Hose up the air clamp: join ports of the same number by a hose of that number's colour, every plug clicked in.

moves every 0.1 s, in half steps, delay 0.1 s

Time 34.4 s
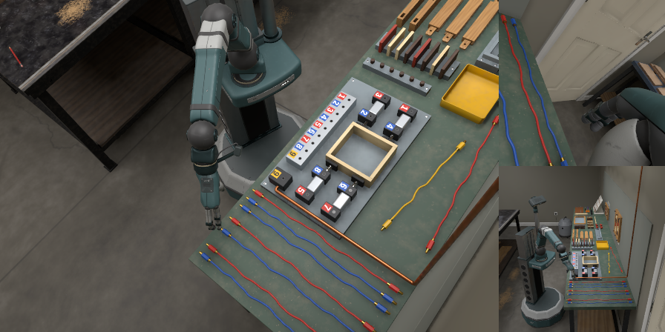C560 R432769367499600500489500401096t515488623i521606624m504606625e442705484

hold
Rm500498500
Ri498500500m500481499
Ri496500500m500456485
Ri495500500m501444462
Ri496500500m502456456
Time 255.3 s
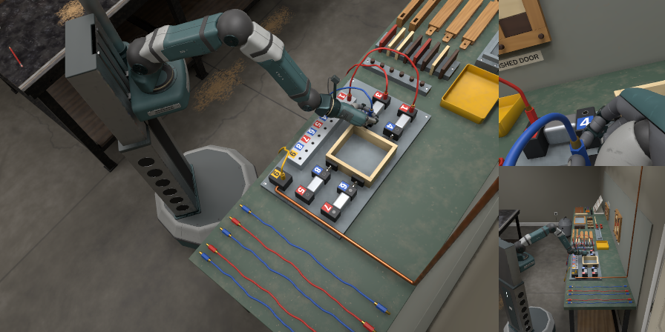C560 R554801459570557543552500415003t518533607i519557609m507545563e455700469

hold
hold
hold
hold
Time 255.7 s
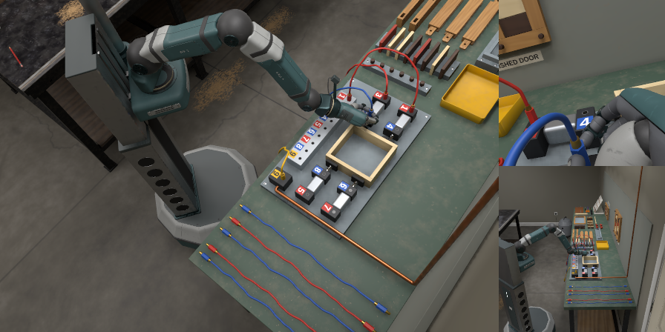C560 R554801459570557543552500415003t518533607i519557609m507545563e455700469

hold
hold
hold
hold
hold
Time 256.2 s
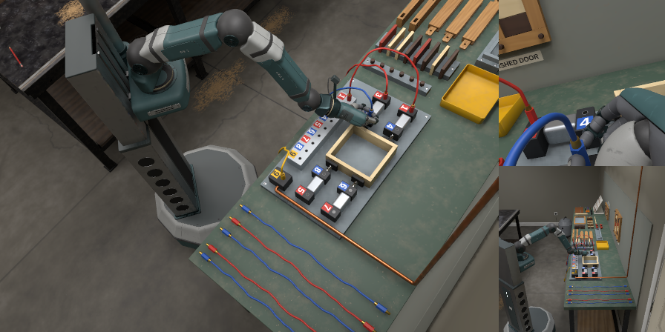C560 R554801459570557543552500415003t518533607i519557609m507545563e455700469

hold
R500504500t501512494i502487491
R500500500t500501499i500498499
R502488500t499498500i499502500
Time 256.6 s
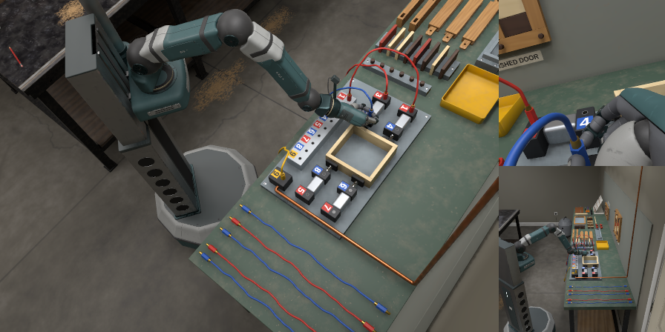C560 R554802459570557543552500415003t519533607i521557608m507545563e455699469

R502478500t499495501i497504500
R500476502500500498500t500494501i499508499m500499502
R500480502t500494500i499507499m500498506
Rt500499499i499504499m500498507
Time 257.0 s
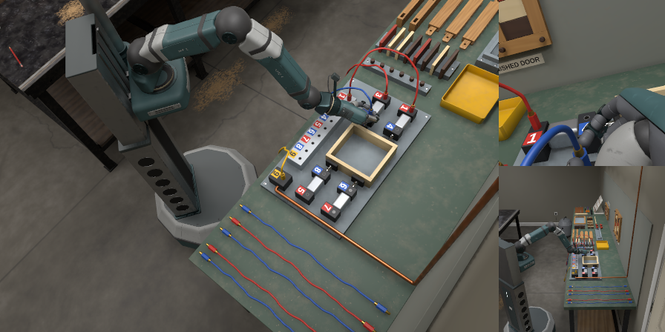C560 R554798459570556543552500415009t518529607i519561608m507545563e454697469

R500498500t499502499i499500500m500499507
Rm500500506
hold
Rt500505500i500495500m500501503
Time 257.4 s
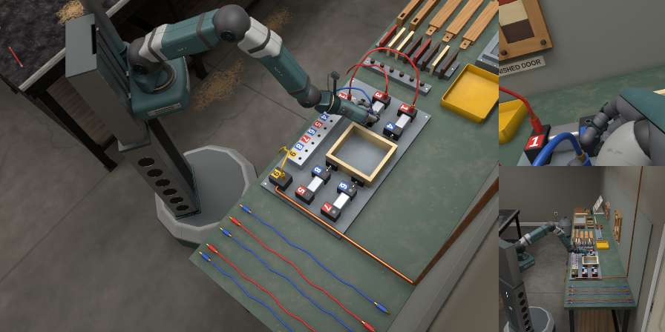C560 R554797459570556543552500415011t517528607i518565608m507543571e454696469

R500498502i501495500
R499498504i501495500
Rt500502500i500495500
R500500502t500502500i500495500
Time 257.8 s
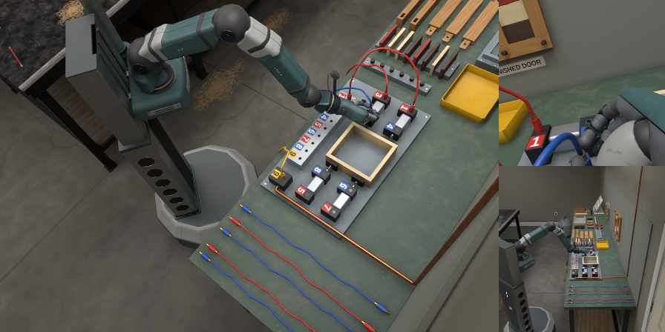C560 R554796459570556543552500415004t517533607i518560608m507544574e454696469

Rt500502500i500495500
Rt500503500i501495500
Rt501501498i501497498
Rt501509495i502490494m500500498
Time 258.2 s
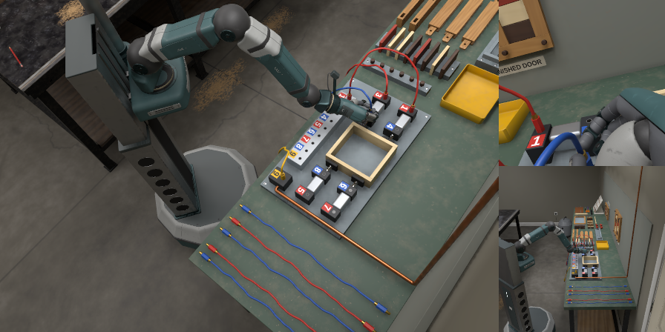C560 R554796460570556543552500415000t517535607i519555609m507544574e454696469

R502504500t502515491i503485490m500500497
R504510501t502517490i503484489
R502518502m500500497
R502524502500500502500m500500497
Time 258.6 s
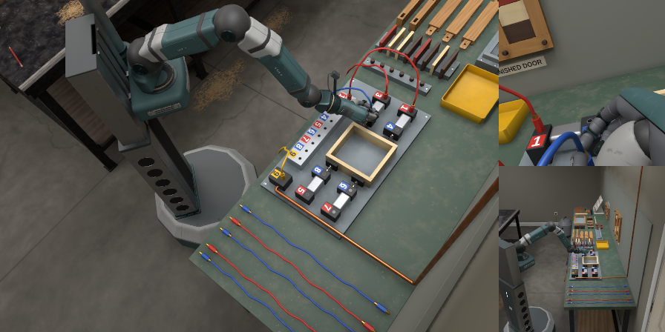C560 R555797460571556543552500415000t518536605i519554607m507544571e454697469

R500530502t502515493m500500497
R497536504m500500497
hold
Ri502485492m500500497
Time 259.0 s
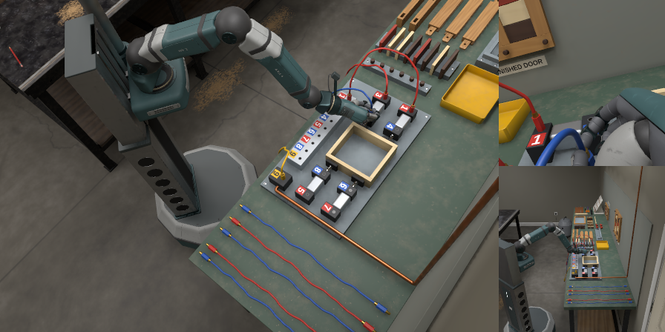C560 R555799460571556543553499415000t518537604i520554606m507544568e455699469

R497526504
Rm500500497
hold
hold
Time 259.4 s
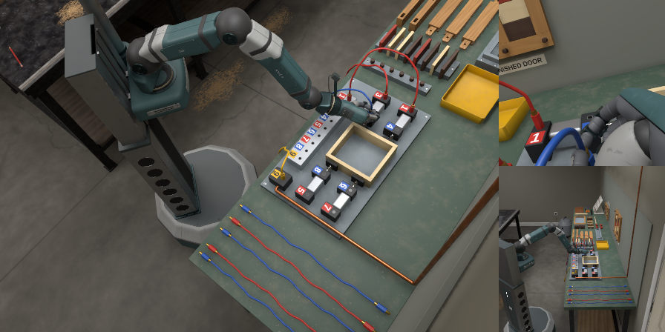C560 R555799460571556543553499415000t519537604i520554606m507544565e455699469

Rm500501498
hold
R497522504t501514494i502486492m500501499
R500510502500500500500t500507497i500494496m500499503
R496500497t499496501i499506500m500498507
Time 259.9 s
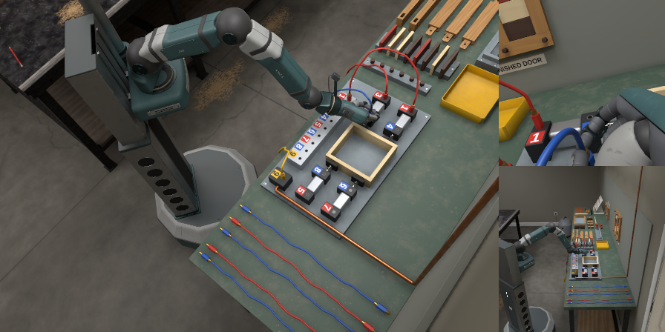C560 R555799460571556543553499415000t518537604i520554606m507545563e455699469

R482492487500504500500t499490502i498513501m500499507
R462480483502504502500t499489503i498514501
R444460494501502506500m500500502
R433446509502500513500t500497501i500503501m499500505
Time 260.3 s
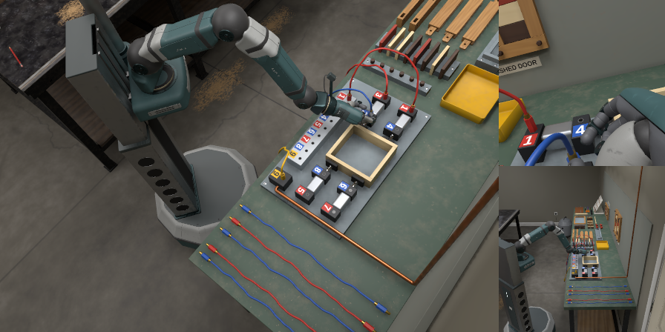C560 R548794458570558542551501414014t517527607i517568607m507544570e451690469

R429440522503498517500
R426438530503496519500i500499500
R425438535502496521500m500500501
R422446541502494521500
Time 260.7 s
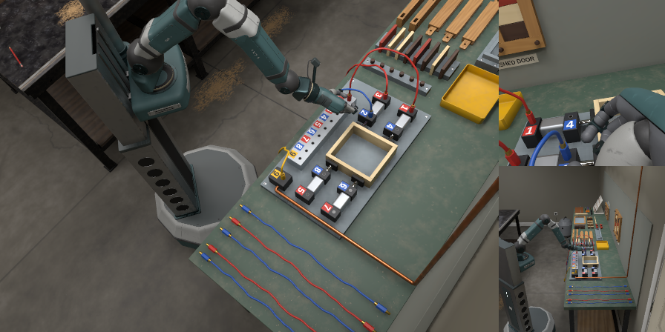C560 R531781463561565544552509415015t517526607i517568608m506544574e437671472

R418462549502492521500
R417480554501490518500
R419500559502490514500
R420518561500488512500
